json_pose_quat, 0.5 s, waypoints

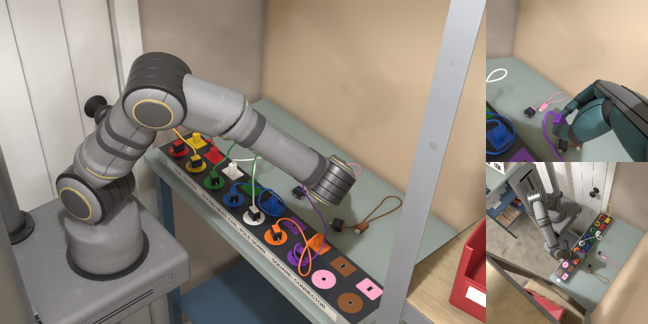R 437 -150 1004, 1 45 -89, 96 23 13, 5, tips 12 26 104, 13 51 105, 6 38 53. Base. Camera -251 -778 1838, 48 59 -65, 78 -62 1
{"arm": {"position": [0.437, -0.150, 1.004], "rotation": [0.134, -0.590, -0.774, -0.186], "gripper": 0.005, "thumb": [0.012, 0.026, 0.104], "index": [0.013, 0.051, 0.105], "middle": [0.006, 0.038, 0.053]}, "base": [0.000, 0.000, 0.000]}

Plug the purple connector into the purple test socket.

{"arm": {"position": [0.405, -0.126, 0.947], "rotation": [0.213, -0.672, -0.677, -0.213], "gripper": 0.000, "thumb": [0.013, 0.030, 0.103], "index": [0.014, 0.047, 0.104], "middle": [0.006, 0.037, 0.056]}}
